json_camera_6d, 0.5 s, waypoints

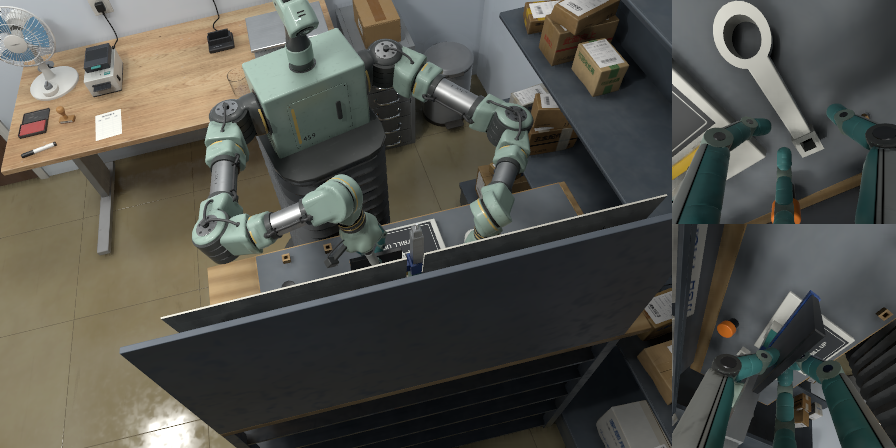R 89 73 1219, 36 51 78, -26 -75 61, 4, tips 0 -14 146, 3 6 145, -7 6 144. L 367 109 1363, 12 57 82, 99 -14 -5, 57, tips 0 60 147, 22 -12 147, -22 -12 147. Base. Camera 2137, -12 -56 -82
{"right": {"position": [0.089, 0.073, 1.219], "rotation": [-0.896, 0.423, 0.134, -0.260, -0.746, 0.614], "gripper": 0.004, "thumb": [0.000, -0.014, 0.146], "index": [0.003, 0.006, 0.145], "middle": [-0.007, 0.006, 0.144]}, "left": {"position": [0.367, 0.109, 1.363], "rotation": [-0.087, -0.813, 0.576, 0.988, -0.143, -0.051], "gripper": 0.057, "thumb": [0.000, 0.060, 0.147], "index": [0.022, -0.012, 0.147], "middle": [-0.022, -0.012, 0.147]}, "base": [0.000, 0.000, 0.000]}

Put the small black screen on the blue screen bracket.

{"right": {"position": [0.094, 0.076, 1.226], "rotation": [-0.902, 0.415, 0.120, -0.262, -0.747, 0.611], "gripper": 0.028, "thumb": [0.000, 0.013, 0.128], "index": [-0.025, -0.015, 0.116], "middle": [0.020, -0.012, 0.118]}, "left": {"position": [0.367, 0.109, 1.362], "rotation": [-0.087, -0.816, 0.572, 0.989, -0.141, -0.051], "gripper": 0.057, "thumb": [0.000, 0.060, 0.147], "index": [0.021, -0.012, 0.147], "middle": [-0.022, -0.012, 0.147]}, "base": [0.000, 0.000, 0.000]}
